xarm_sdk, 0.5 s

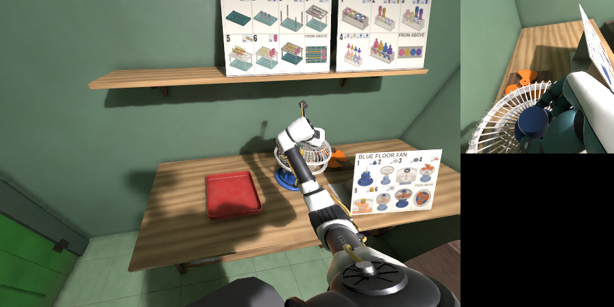R 506 -602 301, 65 -32 -70, -44 -90 0, 23, tips 15 21 125, 15 72 125, 6 45 63, -10 43 56, -22 42 51. Base. Camera 71 -38 704, 72 -29 -63, -37 -93 0
arm.set_servo_cartesian([506.0, -601.9, 301.4, 179.9, -45.9, -25.9])
arm.set_gripper_position(201)
arm.move_thumb(15.2, 20.6, 124.7)
arm.move_index(15.5, 71.8, 125.0)
arm.move_middle(6.1, 44.7, 62.6)
arm.move_ring(-10.4, 43.3, 55.6)
arm.move_little(-22.1, 41.9, 50.9)
base.move(0.0, 0.0, 0.0)

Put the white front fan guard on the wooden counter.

arm.set_servo_cartesian([538.6, -550.2, 319.9, 179.9, -46.5, -12.5])
arm.set_gripper_position(65)
arm.move_thumb(20.2, 59.6, 109.7)
arm.move_index(20.0, 37.5, 112.3)
arm.move_middle(6.1, 44.7, 62.5)
arm.move_ring(-10.6, 43.6, 55.4)
arm.move_little(-21.6, 41.6, 51.3)
